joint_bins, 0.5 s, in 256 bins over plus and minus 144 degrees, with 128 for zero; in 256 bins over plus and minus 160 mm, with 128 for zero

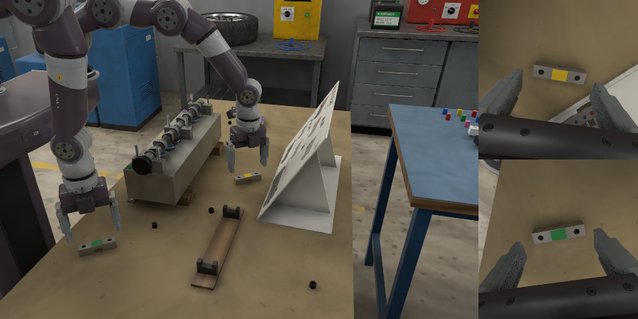R joints -13 24 55 111 0 -9 67, 274 -140 64, 0 0 -100, 81 59 0, 94. L joints 5 61 21 59 0 38 -59, 554 235 63, -1 0 -100, 81 59 -1, 94. Torso joints 795. Base. Camera 761 -715 627, -21 85 -49, 97 24 0

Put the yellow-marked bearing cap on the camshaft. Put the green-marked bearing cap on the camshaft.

128 131 129 125 128 127 128 255 128 131 128 126 128 127 128 255 128 128 128 128
